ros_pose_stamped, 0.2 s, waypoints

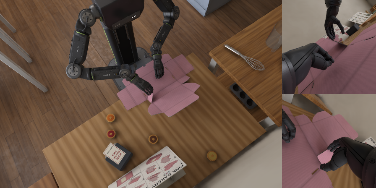R 509 -93 867, 18 11 -98, 85 49 21, 52, tips 13 7 105, 18 72 106, 3 72 105, -11 73 102, -23 74 91. L 448 20 810, 60 -29 -74, -67 31 -67, 0, tips 10 -40 102, 19 -40 105, 3 -45 106, -10 -42 102, -23 -44 92. Base. Camera 1004 -301 2122, -36 12 -93, 50 86 -9
right_pose: {position: {x: 0.5087, y: -0.0931, z: 0.8665}, orientation: {x: 0.497, y: 0.861, z: 0.092, w: 0.053}}
right_gripper: {position: 0.0525}
right_thumb: {thumb_x: 0.0125, thumb_y: 0.0071, thumb_z: 0.1046}
right_index: {index_x: 0.0178, index_y: 0.0722, index_z: 0.1055}
right_middle: {middle_x: 0.0034, middle_y: 0.0721, middle_z: 0.1051}
right_ring: {ring_x: -0.0108, ring_y: 0.0726, ring_z: 0.1023}
right_little: {little_x: -0.0233, little_y: 0.0740, little_z: 0.0912}
left_pose: {position: {x: 0.4477, y: 0.0200, z: 0.8102}, orientation: {x: -0.501, y: 0.788, z: -0.304, w: 0.191}}
left_gripper: {position: 0.0000}
left_thumb: {thumb_x: 0.0100, thumb_y: -0.0398, thumb_z: 0.1017}
left_index: {index_x: 0.0188, index_y: -0.0398, index_z: 0.1047}
left_middle: {middle_x: 0.0032, middle_y: -0.0447, middle_z: 0.1060}
left_ring: {ring_x: -0.0100, ring_y: -0.0422, ring_z: 0.1019}
left_little: {little_x: -0.0227, little_y: -0.0439, little_z: 0.0919}
base: {forward: 0.0000, left: 0.0000, turn_left: 0.000}

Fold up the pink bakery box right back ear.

right_pose: {position: {x: 0.5066, y: -0.0935, z: 0.8674}, orientation: {x: 0.497, y: 0.861, z: 0.092, w: 0.053}}
right_thumb: {thumb_x: 0.0126, thumb_y: 0.0068, thumb_z: 0.1046}
right_index: {index_x: 0.0176, index_y: 0.0726, index_z: 0.1055}
right_middle: {middle_x: 0.0034, middle_y: 0.0723, middle_z: 0.1051}
right_ring: {ring_x: -0.0108, ring_y: 0.0724, ring_z: 0.1023}
left_pose: {position: {x: 0.4460, y: 0.0200, z: 0.8110}, orientation: {x: -0.500, y: 0.789, z: -0.301, w: 0.193}}
left_gripper: {position: 0.0003}
left_thumb: {thumb_x: 0.0114, thumb_y: -0.0385, thumb_z: 0.1023}
left_index: {index_x: 0.0184, index_y: -0.0394, index_z: 0.1046}
left_middle: {middle_x: 0.0035, middle_y: -0.0420, middle_z: 0.1046}
left_ring: {ring_x: -0.0100, ring_y: -0.0430, ring_z: 0.1016}
left_little: {little_x: -0.0231, little_y: -0.0435, little_z: 0.0919}
base: {forward: -0.0428, left: -0.0178, turn_left: 0.031}
